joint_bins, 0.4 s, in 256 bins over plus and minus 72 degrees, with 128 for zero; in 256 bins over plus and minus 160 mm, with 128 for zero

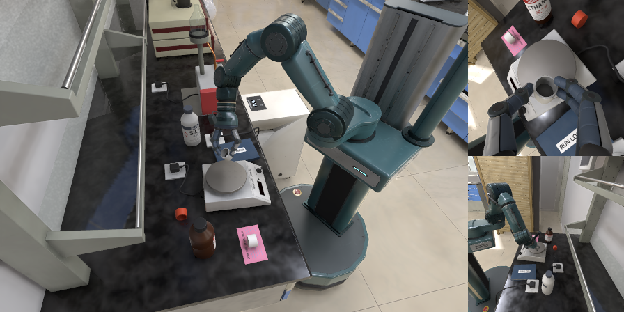R joints 3 68 35 108 37 64 -29, 400 -211 144, 41 47 -78, 45 -85 -27, 26, tips 0 -22 122, 10 17 123, -10 19 123. Torso joints 615. Camera 760 265 765, -43 -52 -73, -77 63 1

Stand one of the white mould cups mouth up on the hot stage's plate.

125 142 136 136 150 130 77 57 128 128 128 128 128 128 128 128 128 128
